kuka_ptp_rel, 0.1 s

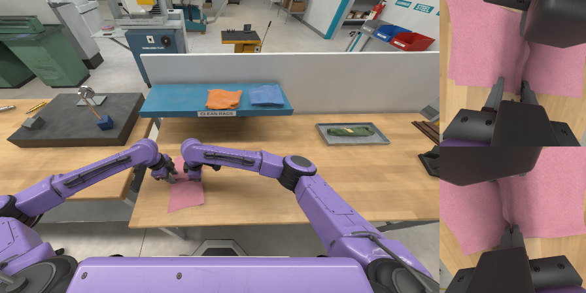R joints 67 3 95 85 -78 -107 23, 421 104 15, 0 5 -100, 100 3 0, 4. L joints 58 67 105 118 -74 -86 -15, 426 212 17, 1 -24 -97, -100 -3 0, 35. Torso joints 761. Base. Head 0 52. Camera 124 0 630, 62 0 -79, 0 -100 0

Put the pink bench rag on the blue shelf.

R: GRIP(0.0)
